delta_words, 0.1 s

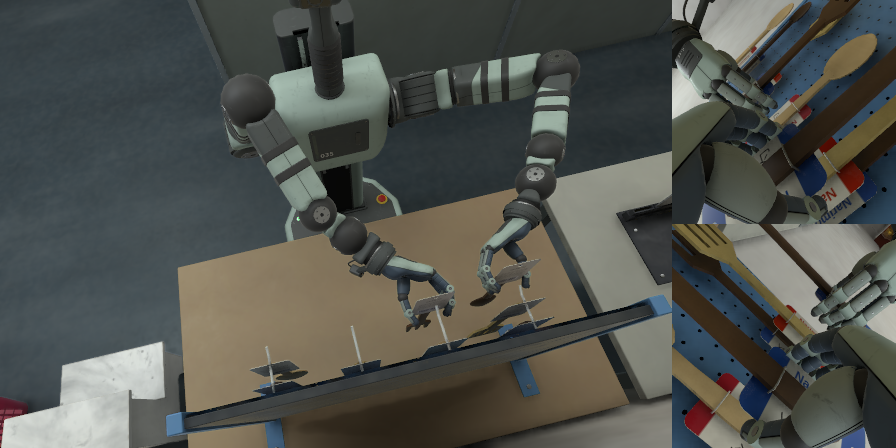R 112 728 150, 27 14 -95, 96 2 28, 45, tips 13 10 104, 18 71 105, 4 65 105, -11 67 101. L 256 730 201, 15 14 -98, 99 0 15, 45, tips 13 -10 104, 18 -71 105, 4 -65 105, -11 -68 102. Base. Camera 1044, -7 91 41, 100 7 0

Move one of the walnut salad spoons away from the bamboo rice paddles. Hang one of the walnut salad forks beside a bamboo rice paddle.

R down 1 near 7 close 15t500515499i500489500m500498500r500497500 L right 0 close 15t500485499i500511500m500503500r500502500 B500500500
